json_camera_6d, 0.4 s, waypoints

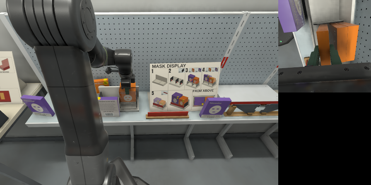R -68 -12 757, -1 64 77, -2 -77 64, 24. Base. Head -36 42. Camera 653, 0 -74 -67
{"arm": {"position": [-0.068, -0.012, 0.757], "rotation": [-1.000, 0.008, -0.015, -0.016, -0.770, 0.638], "gripper": 0.024}, "base": [0.000, 0.000, 0.000], "head": [-0.629, 0.739]}

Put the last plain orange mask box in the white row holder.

{"arm": {"position": [-0.067, -0.007, 0.766], "rotation": [-1.000, 0.008, -0.015, -0.016, -0.772, 0.635], "gripper": 0.000}, "base": [0.000, 0.000, 0.000], "head": [-0.628, 0.739]}
